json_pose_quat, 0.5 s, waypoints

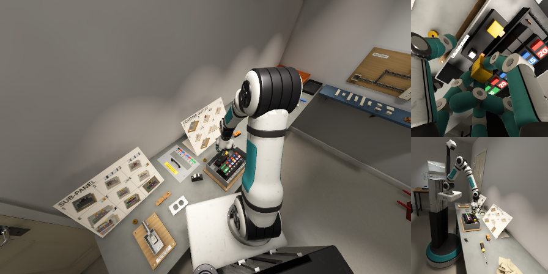R 473 -59 169, 0 0 -100, -96 -29 0, 47, tips 0 -59 147, 22 -7 148, -12 -17 93, -9 12 150, -15 -5 150. Base. Camera 16 169 921, 62 -15 -77, -23 -97 0
{"arm": {"position": [0.473, -0.059, 0.169], "rotation": [0.002, 0.802, -0.597, 0.000], "gripper": 0.047, "thumb": [0.000, -0.059, 0.147], "index": [0.022, -0.007, 0.148], "middle": [-0.012, -0.017, 0.093], "ring": [-0.009, 0.012, 0.150], "little": [-0.015, -0.005, 0.150]}, "base": [0.000, 0.000, 0.000]}

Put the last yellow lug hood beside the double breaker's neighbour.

{"arm": {"position": [0.466, -0.033, 0.138], "rotation": [0.001, 0.787, -0.616, 0.000], "gripper": 0.045, "index": [0.016, -0.004, 0.145], "middle": [-0.012, -0.017, 0.094], "ring": [-0.006, 0.010, 0.148], "little": [-0.011, -0.005, 0.148]}}
